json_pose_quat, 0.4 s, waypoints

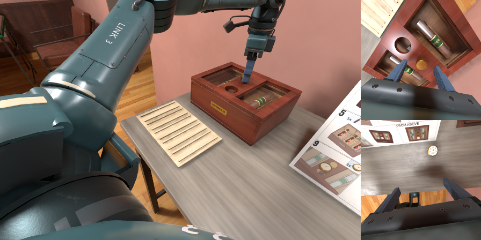R 299 -280 233, 1 0 -100, 0 -100 0, 110. L 600 263 151, 1 0 -100, 93 38 1, 69. Base. Head 45 42. Camera 89 59 401, 53 53 -67, 71 -71 0
{"right": {"position": [0.299, -0.280, 0.233], "rotation": [0.001, -1.000, 0.001, -0.006], "gripper": 0.110}, "left": {"position": [0.600, 0.263, 0.151], "rotation": [0.006, 0.559, 0.829, 0.004], "gripper": 0.069}, "base": [0.000, 0.000, 0.000], "head": [0.786, 0.733]}

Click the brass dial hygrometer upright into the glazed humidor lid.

{"right": {"rotation": [0.000, -1.000, 0.000, 0.000]}, "left": {"position": [0.572, 0.215, 0.192], "rotation": [0.003, 0.642, 0.767, 0.004]}, "base": [0.000, -0.001, -0.001], "head": [0.775, 0.732]}
